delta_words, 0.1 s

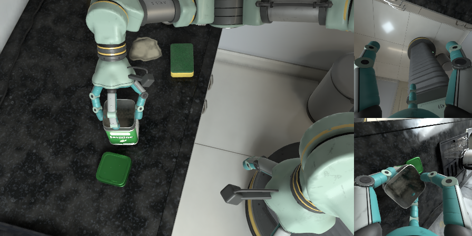R -142 752 327, -1 79 -61, -87 -31 -38, 65, tips 0 -50 147, 23 13 144, -36 26 146. L 154 546 88, 0 100 0, -51 0 86, 142, tips 0 82 147, 71 -41 147, -71 -41 147. Camera 880, -1 92 40, 100 1 0

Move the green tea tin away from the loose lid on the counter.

R right 32 up 9 near 6 ccw 11 close 15t500513499i500500499m511484497 L right 0 tipaway 0
